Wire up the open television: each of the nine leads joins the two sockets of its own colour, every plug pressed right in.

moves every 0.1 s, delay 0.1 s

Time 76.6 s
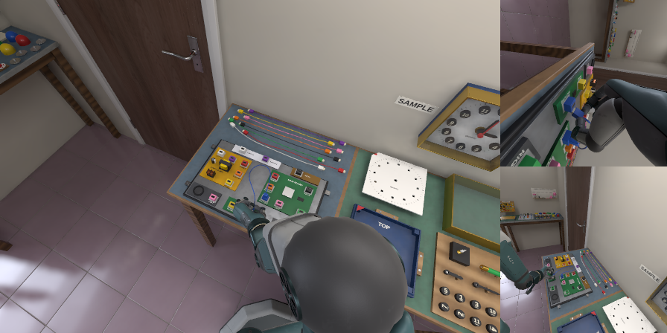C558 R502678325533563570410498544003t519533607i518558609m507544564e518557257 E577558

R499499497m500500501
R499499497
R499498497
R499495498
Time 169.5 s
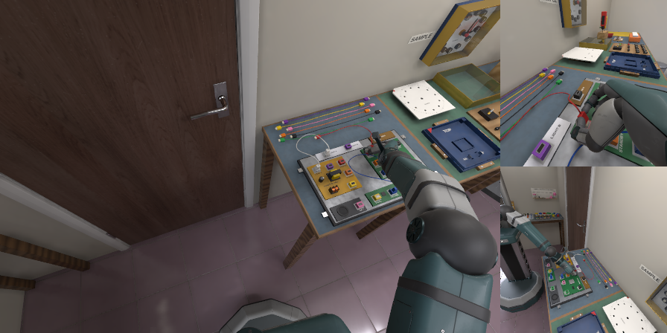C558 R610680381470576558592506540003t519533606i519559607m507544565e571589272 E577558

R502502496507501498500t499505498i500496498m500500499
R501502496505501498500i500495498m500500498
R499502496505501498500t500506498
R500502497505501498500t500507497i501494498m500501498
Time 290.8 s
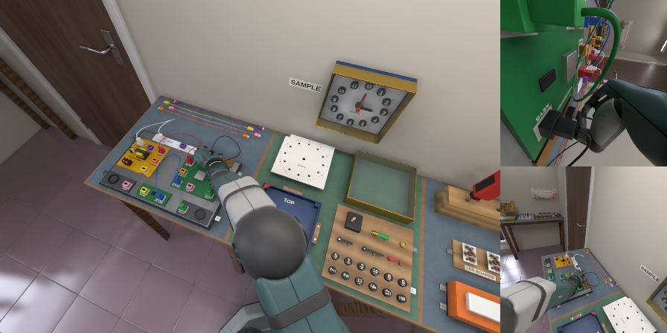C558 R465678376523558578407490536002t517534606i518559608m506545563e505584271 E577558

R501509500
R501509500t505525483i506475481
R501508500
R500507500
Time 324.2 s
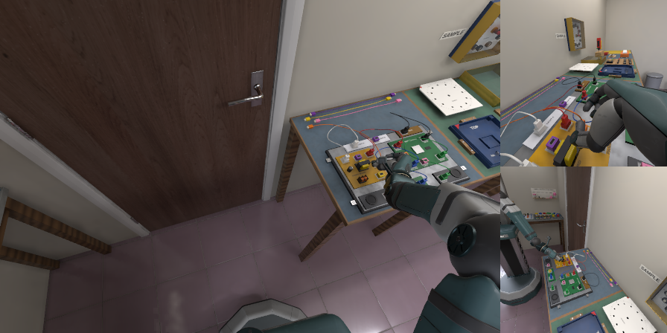C558 R608669363479569569592490538011t517528606i517565608m506543574e569570263 E577558

R438492511485480490500
R434493512484478490500
R433493513484477489500
R433494514486476489500
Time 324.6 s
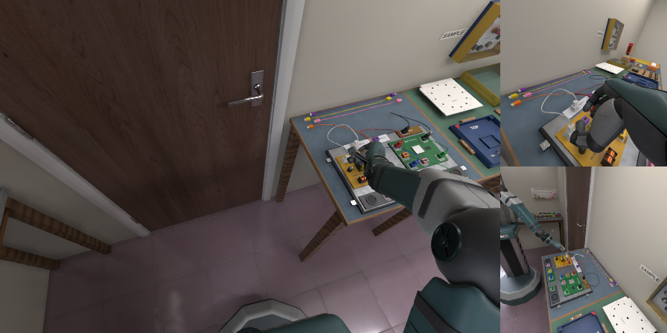C558 R580665366473587541573490568011t517528606i517565608m506543574e556562262 E577558

R433495513486476489500
R437495512487477490500
R444495511490479491500
R457496508493484494500
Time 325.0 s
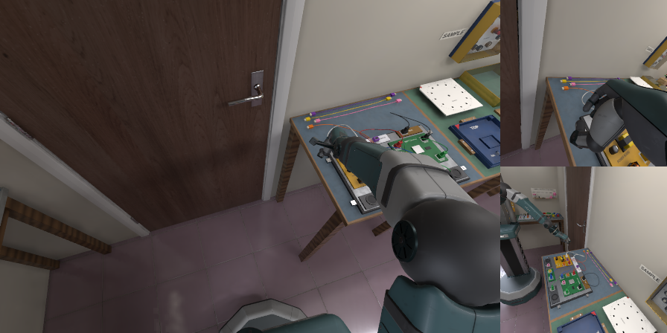C558 R557664370477596517547495588011t517528606i517565608m506543574e548562264 E577558

R471497505495490496500
R485499502498495498500
hold
R499500500
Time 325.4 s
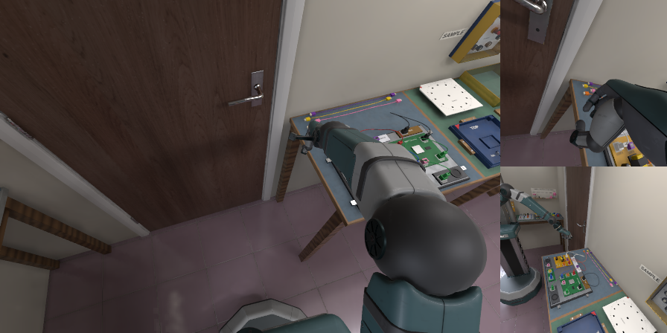C558 R544663371482598506531499595011t517528606i517565608m506543574e543564266 E577558

hold
B501500501
B507500504
B518500509
B531500516
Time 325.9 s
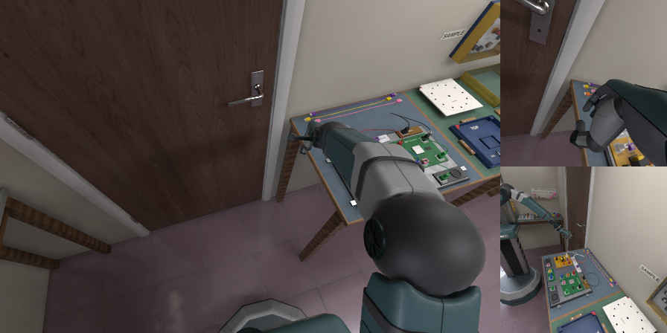C558 R544663372482598507531499595011t517528606i517565608m506543574e543564266 E577558

B543501522
R500500500 B553501528
B559502531
B563502532
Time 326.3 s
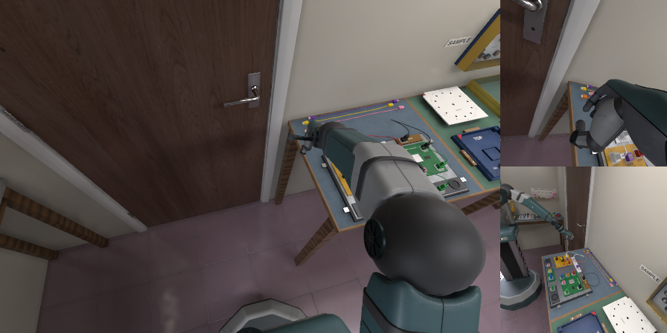C558 R544663372482598507531499595011t517528606i517565608m506543574e543564266 E577558

B565502532
B563502531
B558502530
B551501525
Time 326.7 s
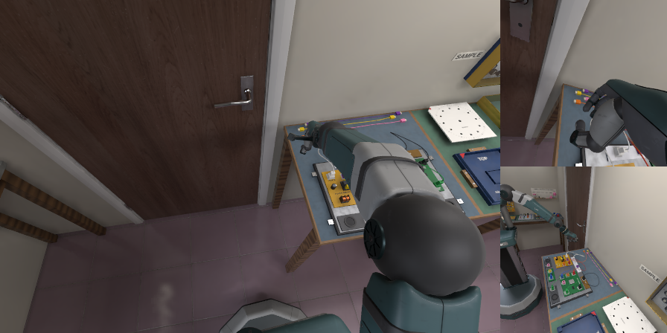C558 R544663372482598507531499595011t517528606i517565608m506543574e542563266 E577558

B542501519
B530501515
B516500509
B508500501
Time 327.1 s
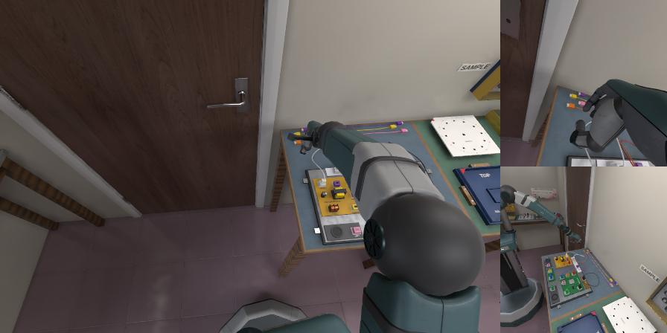C558 R543663371482598507531499595011t517528606i517565608m506543574e542564266 E577558

B511500495
R502500500 B523500490
B537500486
B549500482
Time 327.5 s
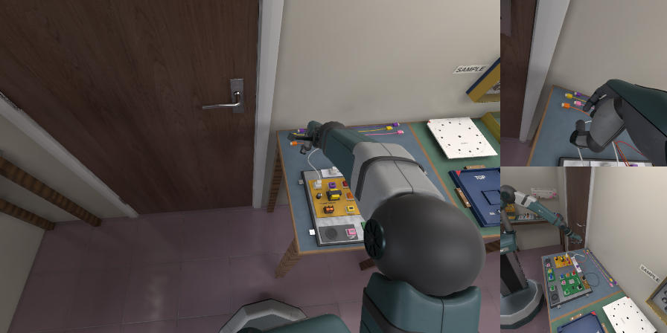C558 R545663372483598507531499595011t517528606i517565608m506543574e544563266 E577558

B557499478
B562499476
B564499476
B562499477
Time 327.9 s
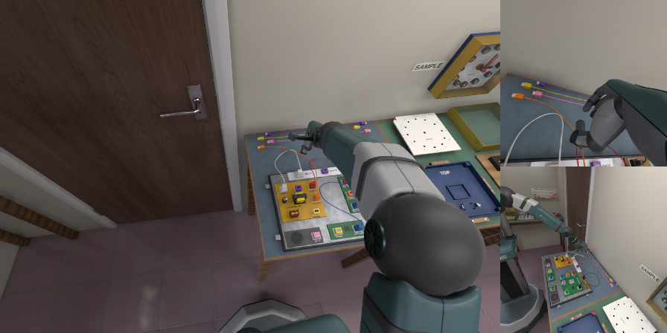C558 R544663372482598507531499595011t517528606i517565608m506543574e543564266 E577558

B558499478
B550499482
B540499486
B527500490
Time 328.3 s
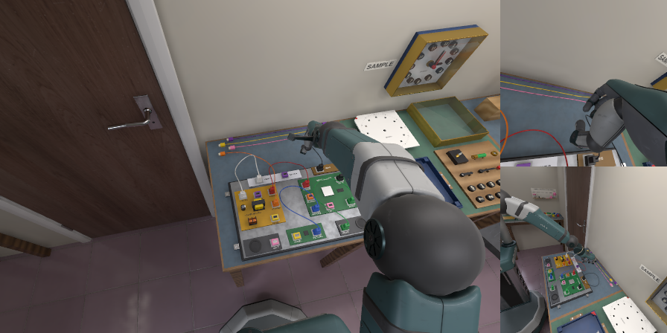C558 R544663372482598507531499595011t517528606i517565608m506543574e542564266 E577558

B513500496
hold
hold
hold
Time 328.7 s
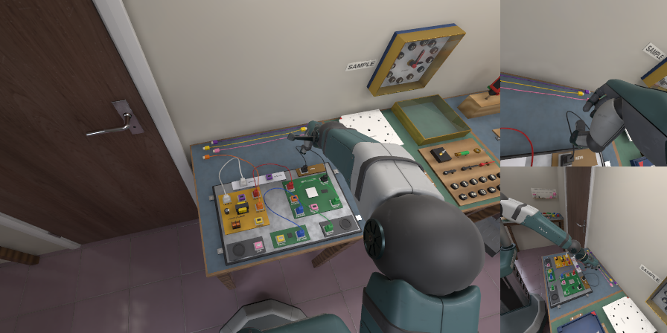C558 R544663372482598507531499595011t517528606i517565608m506543574e542564266 E577558

hold
hold
hold
R491501501500498500500
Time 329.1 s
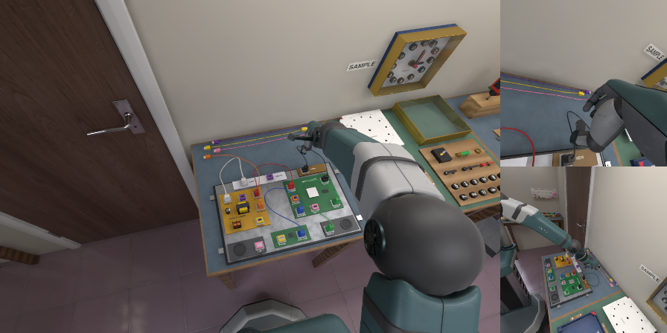C558 R544663372482598507531499595011t517528606i517565608m506543574e543564266 E577558

R479503502500496500500
R461506503500494500500
R447507504500492500500
R437508505500490500500
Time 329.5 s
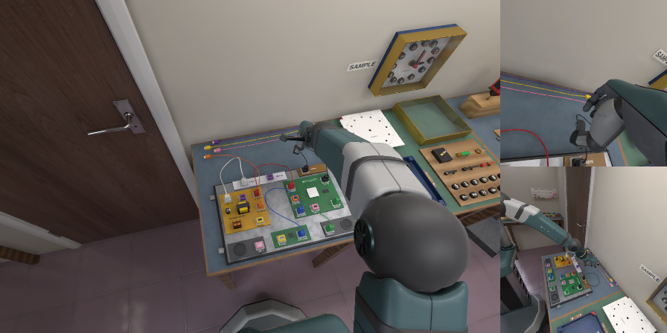C558 R535664372482598506526499597011t517528606i517565608m506543574e539565267 E577558

R433509505500489500500
R433510505500490500500
R433509505500490500500
R432509505500490500500
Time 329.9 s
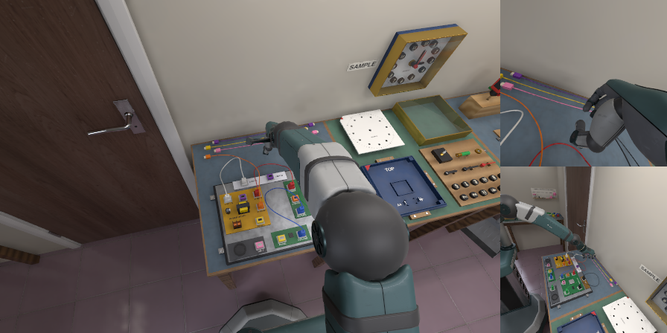C558 R509668374482598502511500599011t517528606i517565608m506543574e528570270 E577558

R432509505500490500500
R434509505501491501500
R439508505501492501500
R454506503500494500500
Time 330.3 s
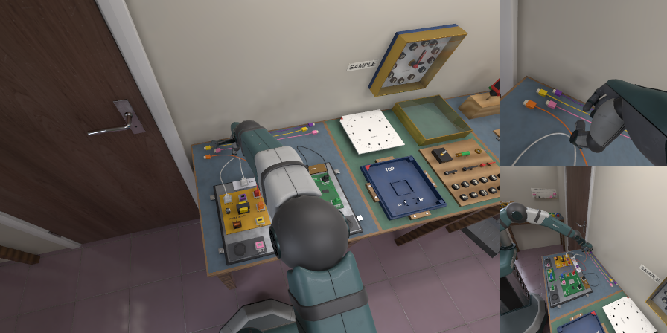C558 R478672377481598499495500600011t517528606i517565608m506543574e514583273 E577558

R470504502500496500500
R485501500
R494500500
hold
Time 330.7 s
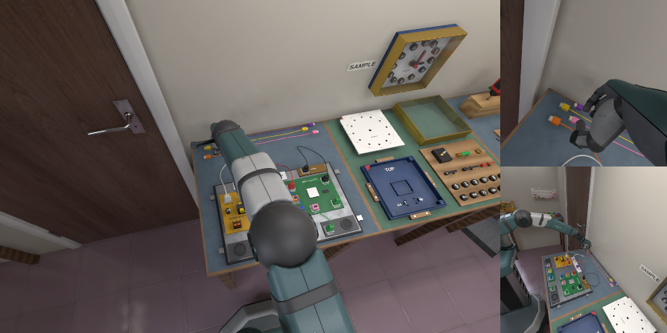C558 R467674378481598498490500600011t517528606i517565608m506543574e510588274 E577558

hold
R496508499501497498500i500499499
R493518498501494496500t501503499i501497498
R493527498501493496500t500501500i500499499
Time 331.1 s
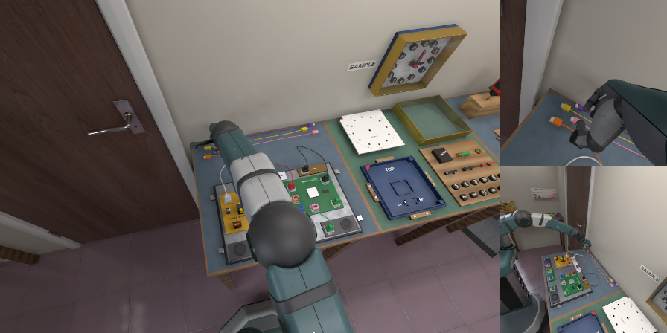C558 R466675378482598498488500599011t517528606i517565608m506543574e510589274 E577558

R495530499501495497500t500503499i500497499m500500499
R497527499501497498500t501506498i501494498m500500497
R498521499t501508497i501492497
R497512499500499500500t500498501i500502501m500501502
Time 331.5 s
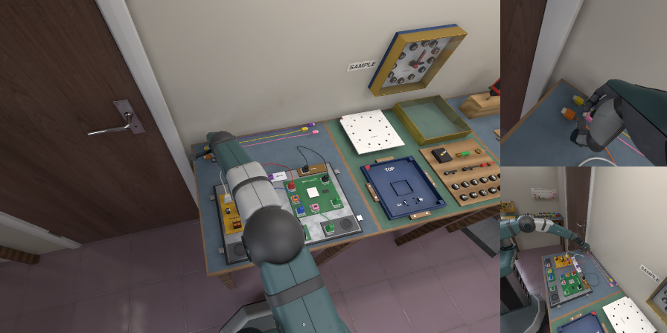C558 R463687377487599498481499598006t518532605i518562606m506543573e508598276 E577558

R494505499m500500502
R493502498500499500500i499506503
R493503498m500500501
R495503499501499500500
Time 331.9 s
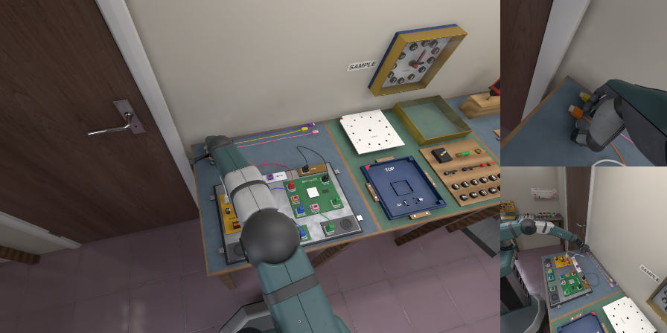C558 R461690377487599498479499598008t518531606i518563607m506543574e507601276 E577558

R497503499
R499503499500500500500
R499503499
Rt501500501
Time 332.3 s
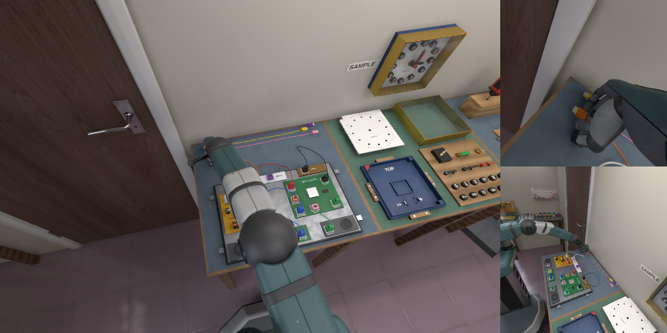C558 R460691377487599499479499598009t517530606i518564608m506543574e506602276 E577558

hold
Rt501504501i500495500
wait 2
Rt501503500i501495500
Rt501500500i500499500
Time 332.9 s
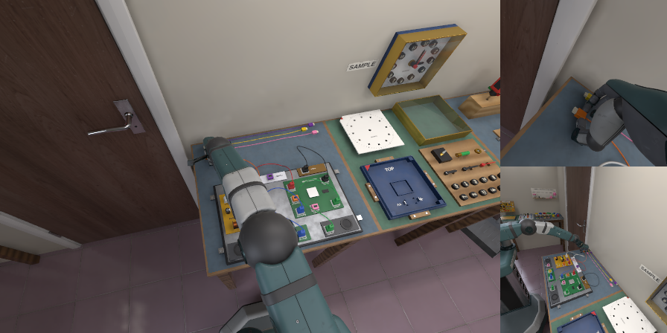C558 R460691377487599498479499598004t517533606i518560608m506543574e506602276 E577558

Rt501507496i501492495m500500499
R501503500t502516491i503484490m500500497
Rt503523486i505479485
Rm500500497
R500502500t503524485i505477484m500500497
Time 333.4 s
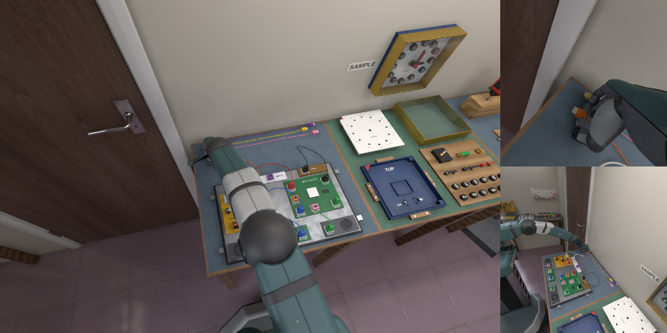C558 R460691377487599499479499598002t518534605i519559607m506543572e506602276 E577558

Rm500500497
Rm500500497
hold
R501500500m500500497
